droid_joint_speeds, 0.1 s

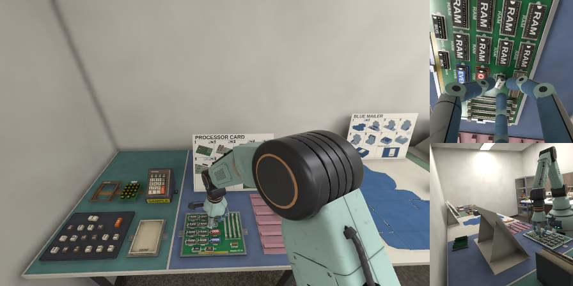R joints -23 30 103 -5 40 48, 436 193 42, -1 0 -100, 93 -38 -1, 20, tips 0 -19 146, 15 8 146, -15 9 145. Torso joints 246. Base. Camera 63 207 690, 83 -3 -56, -4 -100 0

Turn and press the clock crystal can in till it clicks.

[0.00, 0.02, 0.00, 0.00, -0.02, 0.00, 0.83, 0.000, 0.000, 0.000, 0.000, 0.000, 0.000, 0.000, 0.000, 0.000, 0.000, 0.000, 0.000, 0.00]
